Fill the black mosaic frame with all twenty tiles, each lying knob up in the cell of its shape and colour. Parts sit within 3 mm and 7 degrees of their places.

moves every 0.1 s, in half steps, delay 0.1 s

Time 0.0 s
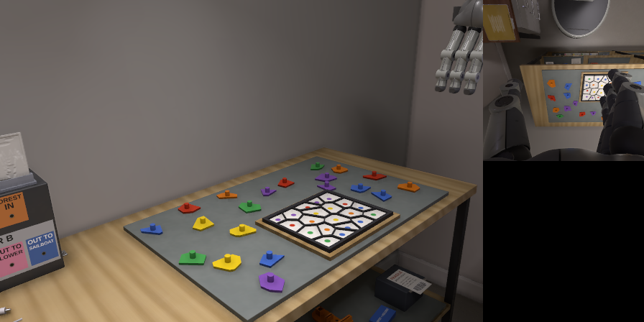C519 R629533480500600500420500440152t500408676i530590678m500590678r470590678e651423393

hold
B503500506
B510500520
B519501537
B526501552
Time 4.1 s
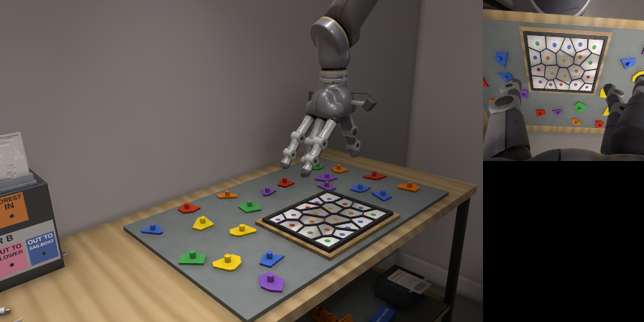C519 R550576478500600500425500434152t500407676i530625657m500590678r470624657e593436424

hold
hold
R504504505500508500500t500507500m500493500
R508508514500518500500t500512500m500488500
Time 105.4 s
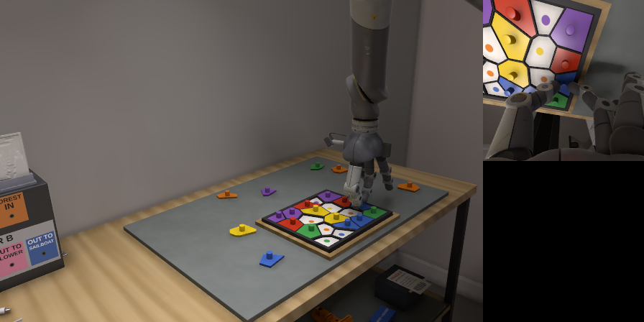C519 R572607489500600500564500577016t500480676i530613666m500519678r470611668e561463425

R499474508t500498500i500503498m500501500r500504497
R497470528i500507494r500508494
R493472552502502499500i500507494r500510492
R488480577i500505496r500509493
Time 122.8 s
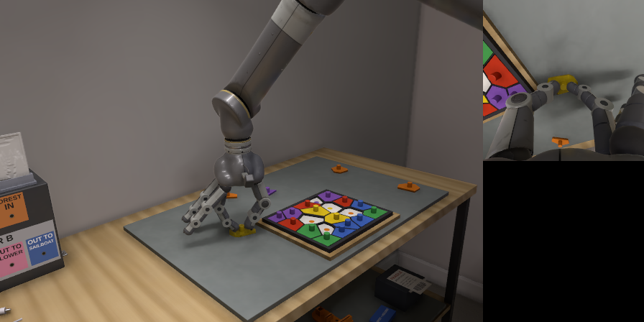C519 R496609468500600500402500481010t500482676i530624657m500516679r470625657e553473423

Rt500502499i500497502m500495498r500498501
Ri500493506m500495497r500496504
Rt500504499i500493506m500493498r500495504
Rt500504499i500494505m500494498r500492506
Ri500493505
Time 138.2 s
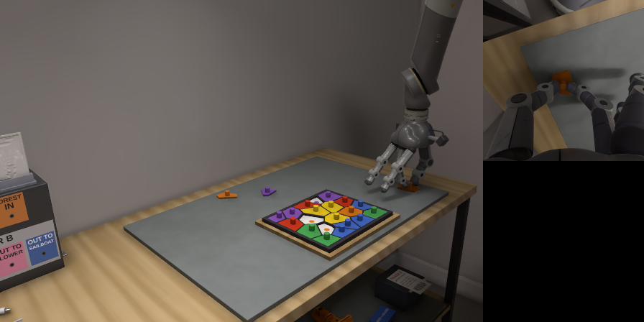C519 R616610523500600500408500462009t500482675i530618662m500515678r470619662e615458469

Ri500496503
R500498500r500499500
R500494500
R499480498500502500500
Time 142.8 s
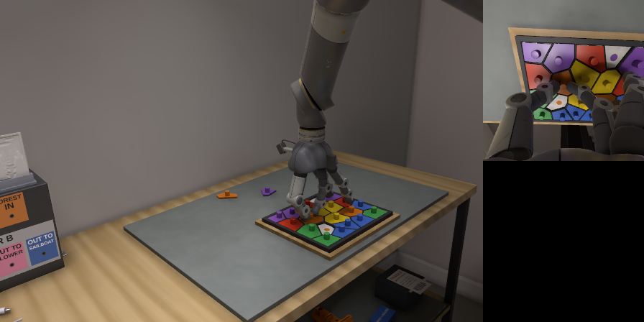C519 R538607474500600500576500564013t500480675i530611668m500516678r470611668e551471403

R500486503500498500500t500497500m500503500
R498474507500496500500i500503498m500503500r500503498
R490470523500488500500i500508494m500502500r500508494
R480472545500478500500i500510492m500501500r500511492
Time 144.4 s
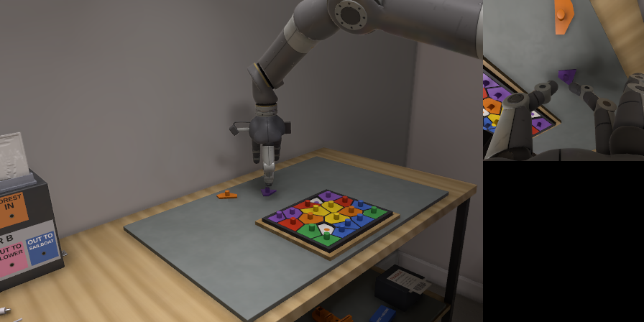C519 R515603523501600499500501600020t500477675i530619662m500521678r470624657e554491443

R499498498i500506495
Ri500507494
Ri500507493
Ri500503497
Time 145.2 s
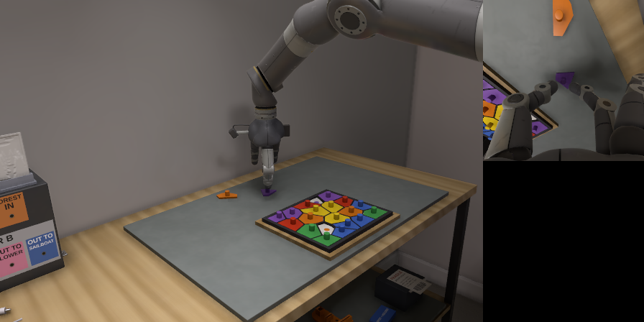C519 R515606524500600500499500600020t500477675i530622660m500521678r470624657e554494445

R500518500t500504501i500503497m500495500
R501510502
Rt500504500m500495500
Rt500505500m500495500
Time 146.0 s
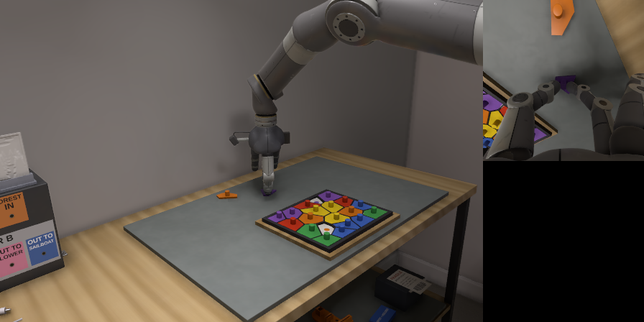C519 R515609524500600500499500600010t500482676i530621661m500515679r470624657e554495445

Rt500505499i500498501m500493498r500493506
Ri500498501m500494499r500494505
Rr500493505
Ri500494504r500495503
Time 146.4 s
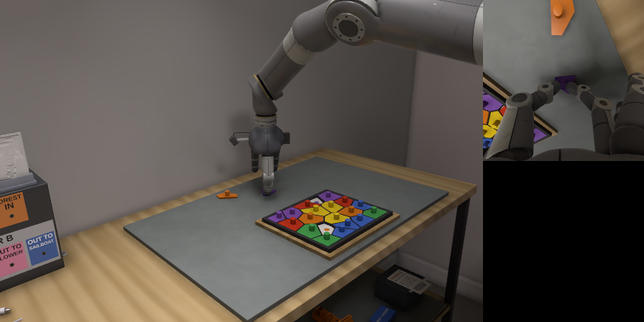C519 R515610524500600500499500600009t500482676i530618663m500514678r470618663e554495445

R500498500
R502488499i500495504r500498502
R503472497500498500500
R514460489500486500500
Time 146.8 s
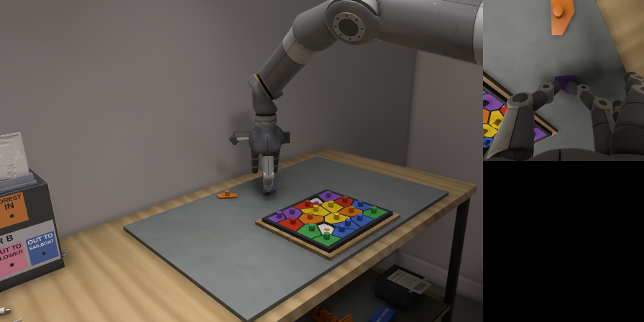C519 R515609524500600500499500600009t500482676i530612666m500515679r470613666e554495445

R535460474500470500500i500499501r500500499
R556466458500454500500r500502498
R576476441500438500500r500501499e530408471
R585486434499428498500i500501499r500499501e540410476
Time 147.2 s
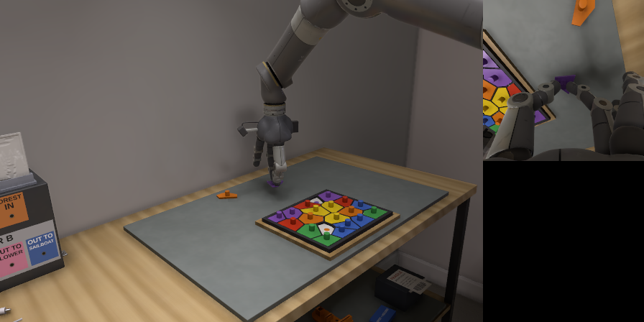C519 R522600519499600501477499597009t500482676i530611668m500515679r470612667e557481441

R587496432499426498500e547420485
R577506443499436498500
R559514455499450498500i500499501
R539520471499466498500
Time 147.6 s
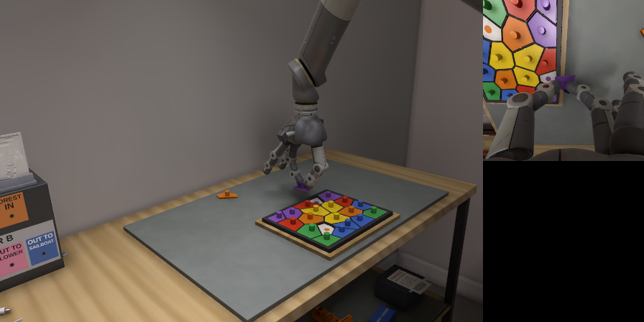C519 R542600503499600501427499569009t500482676i530612667m500515679r470611668e569461437

R520526486499482498500
R508522494499494498500i500501499
R503512497
hold
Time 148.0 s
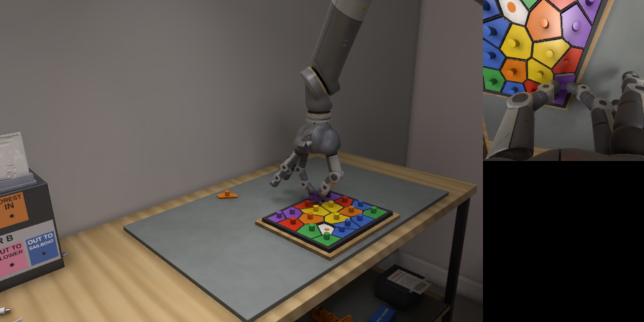C519 R546604500499600500419500559009t500482676i530611668m500515679r470611668e570461439

Ri500499500
hold
R500502500
R500506500
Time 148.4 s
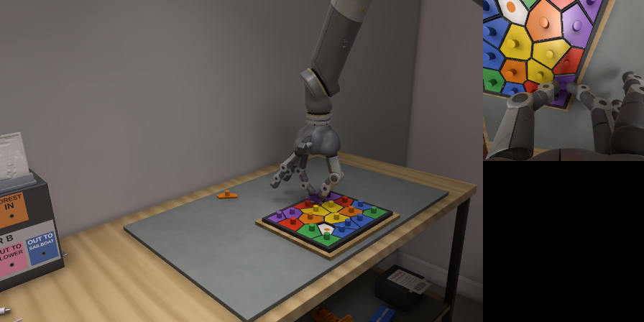C519 R546605500500600500419500559009t500482676i530610668m500515679r470611668e570461439

R500510500500502500500
R500510500
R500508500
hold
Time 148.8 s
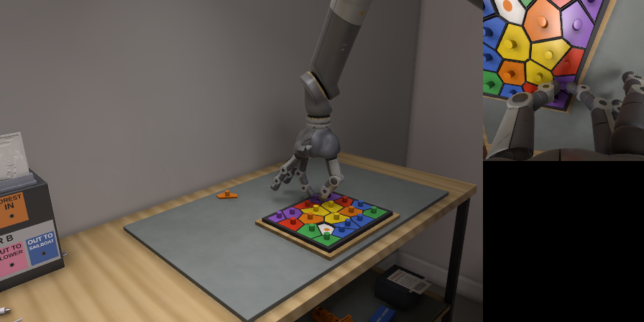C519 R546606500500600500420500560009t500482676i530610668m500515679r470611668e569462440

hold
R499502498
R497502497
R500502497
R503502497
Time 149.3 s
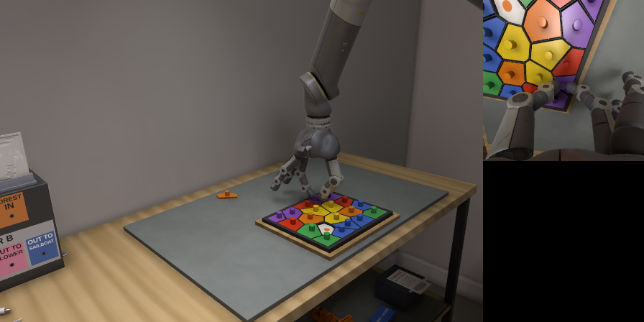C519 R546607500500600500420500560009t500483676i530610667m500515679r470611668e569463439

R503502500
R501502504
R498502504
R496502501
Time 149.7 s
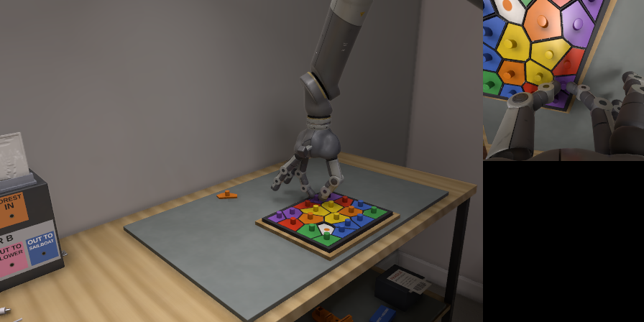C519 R546607500500600500420500560009t500483676i530610667m500515679r470611668e569463440

R497502497
hold
R500502497
hold
R500502500
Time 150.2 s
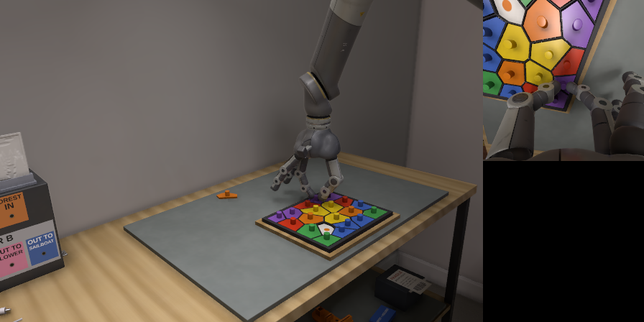C519 R546607500500600500420500560009t500483676i530610667m500515679r470611668e569463440

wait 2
Rt500501500m500496499
R500504500t500499500m500499500
Rt500498500m500502500
Rt500497500m500503500
Rt500496500m500504500
R502500499t500494500i500504497m500506500r500504497
R499488498500498500500t500493500i500509494r500509494
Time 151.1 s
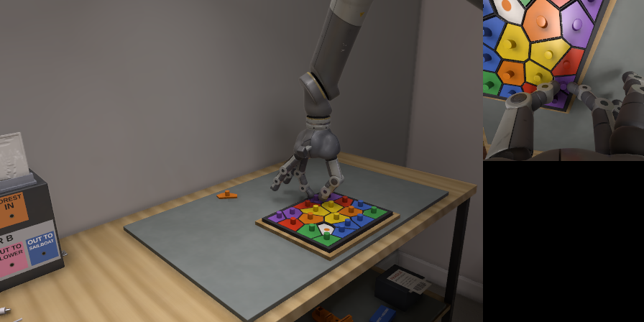C519 R546607500500600500420500560013t500481676i530611667m500518679r470611668e569463440

R491474502500496500500i500510493m500503499r500511492
R472470510500484500500t500499500i500509493m500500499r500509493
R447474517500470500500t500501500r500505495
R419480527502456499500t500502500i500504497r500503497
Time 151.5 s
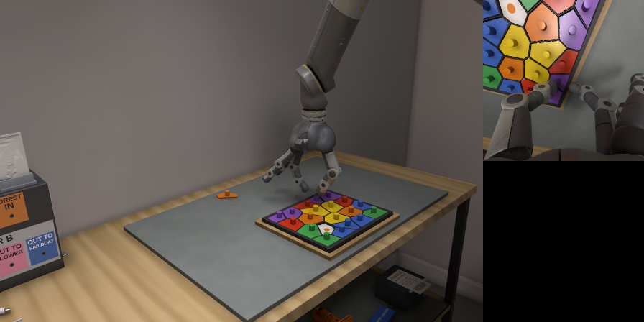C519 R540601502499600500413499549022t500476676i530622659m500521678r470622659e569462439

R401486534502444499500r500503497
R391492537500438500500i500501499r500503497e470554524
R388496539500436500500e470566529
R388500536501438502500r500503497
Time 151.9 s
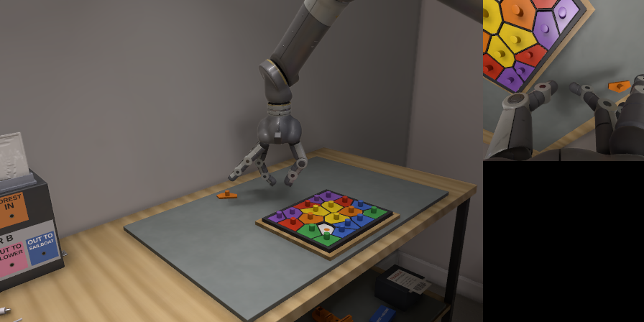C519 R516599510501600500400501505021t500477676i530624657m500521678r470620661e563473444

R395502536501442502500r500503497
R410504532501450502500
R423510529503458503500r500503497
R430512525503462503500r500503497
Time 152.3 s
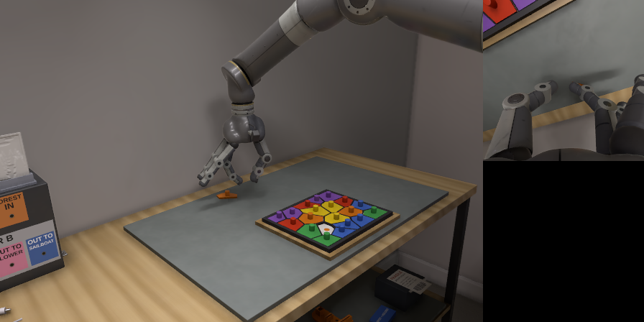C519 R496600517501600500406501466020t500477676i530624657m500521678r470618662e559492451

R442514521501470502500r500506494
R454518516500476503500
R473514509500486503500
R490504503501496502500
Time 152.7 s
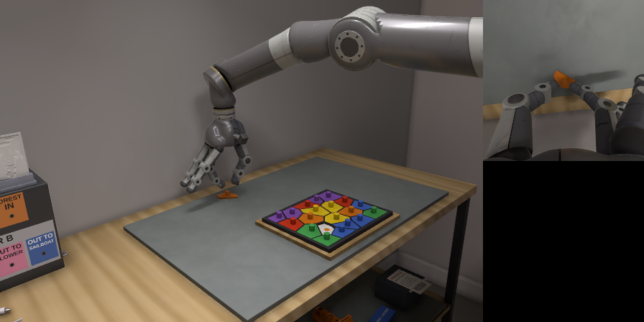C519 R486603520500600500414500450020t500477676i530624657m500521678r470619662e558508455

hold
R500498500
hold
hold
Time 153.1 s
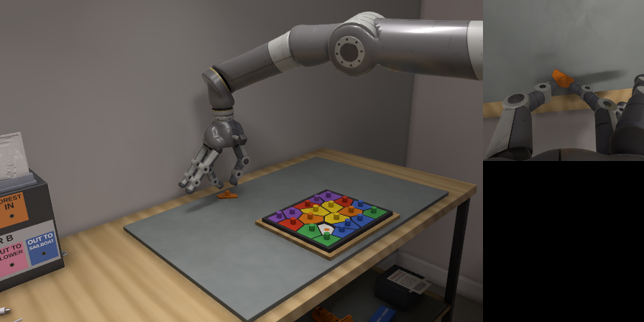C519 R486603520500600501414500449020t500477676i530624657m500521678r470619662e558511456

R500512500
R501526502
R501530502
R500522500t500504500m500496500
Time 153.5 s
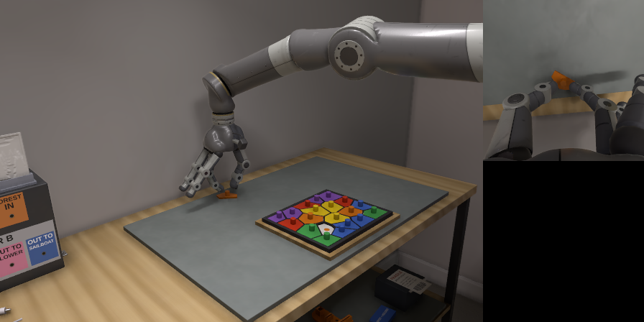C519 R486608520500600501414500449020t500477676i530624657m500521678r470619662e558514456

R500512500t500505500m500495500
R500506500
Rt500505500m500495500
Rt500505500m500495500
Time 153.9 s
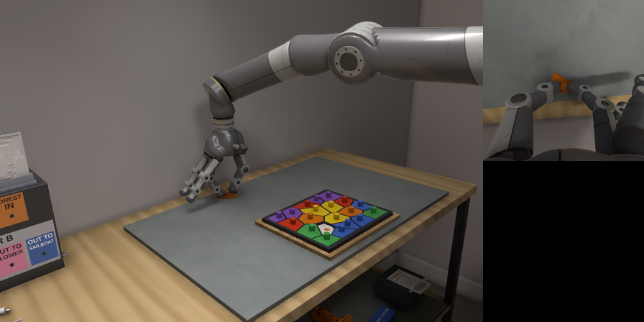C519 R486609520500600501414500449010t500482676i530624657m500516678r470619662e558515456

Rt500501500m500499500
Rt500502499i500496503m500496498r500504497
Ri500493506r500501499
Rt500504499i500493506m500494498r500499500
Ri500494505r500497502
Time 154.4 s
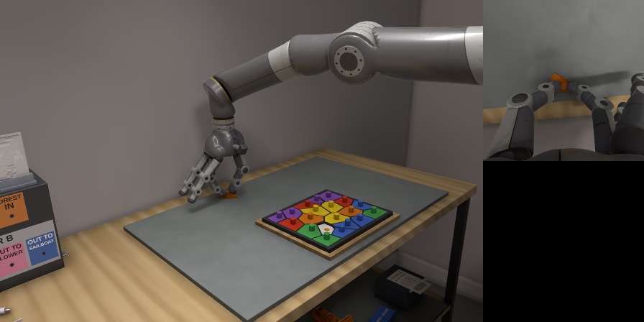C519 R486609520500600501414500449009t500483676i530619662m500516678r470619662e557515456

Ri500493505r500494504
Rr500493505
hold
R500494500i500498502r500496503
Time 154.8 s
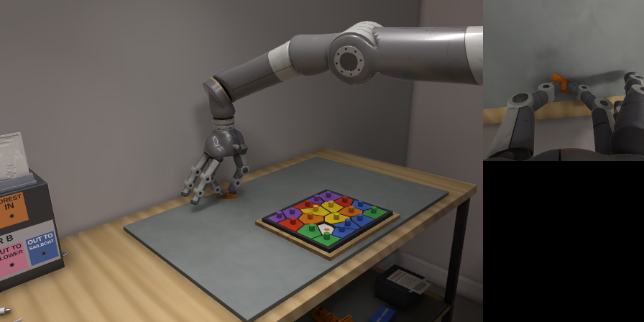C519 R486609520500600501414500449009t500483676i530612666m500516678r470613666e557515456

R502480499
R506466495500504500500
R517462483500514500500i500500499
R529468472500522500500
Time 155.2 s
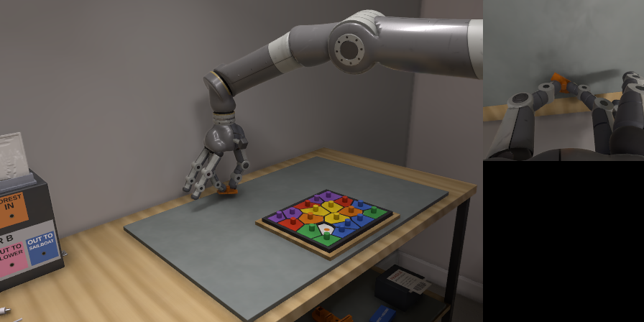C519 R487605519500600501413500452009t500483676i530611668m500516678r470611668e557510455

R535474461500526500500i500500499
R545480454500534500500
R553486447500540500500e504412451
R559490439499544498500
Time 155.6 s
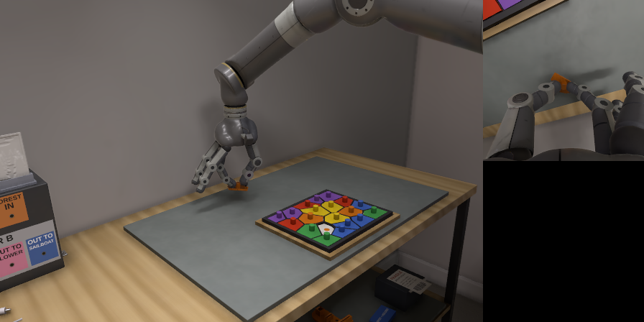C519 R497599509499600501403499477009t500483676i530611667m500516678r470610668e559483445

R567494430499550498500
R576496423499556498500
R584498417499562498500
R589500410499566498500
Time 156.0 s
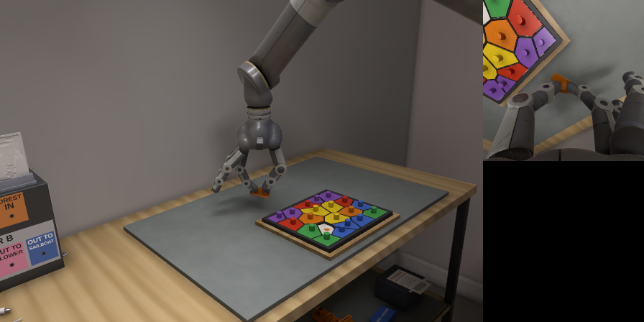C519 R513598492499600502402499520009t500483676i530611667m500516678r470610668e562466432

R591502409497568497500
R591502409497568497500e517450432
R585504414499564498500e515458436
R577506420499558498500e516466446
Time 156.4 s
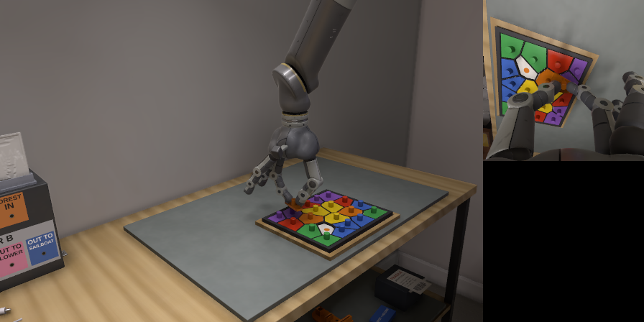C519 R531598475500600501421499561009t500483676i530611667m500516678r470610668e566456421

R561512438497546497500e511480463
R544518456497532497500e502494477
R525524474499518498500
R513526487499508498500
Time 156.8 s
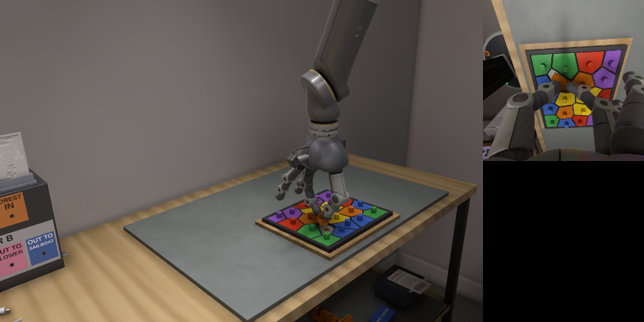C519 R543602462500600501445499584009t500483676i530611667m500516678r470610668e568451412

R505518496
hold
R500500500500500500500
hold
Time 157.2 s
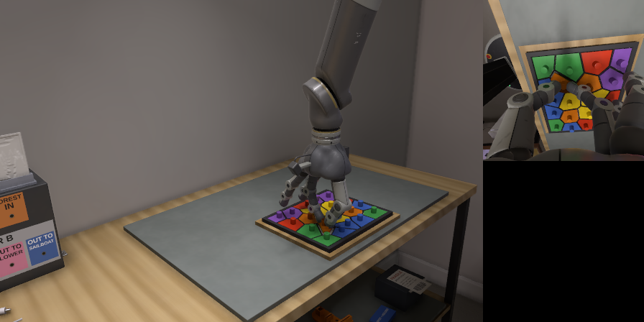C519 R544604461501600501446500584009t500483676i530611667m500516678r470610668e567452413

hold
R500504500500502500500
R500508500500504500500
R500510500
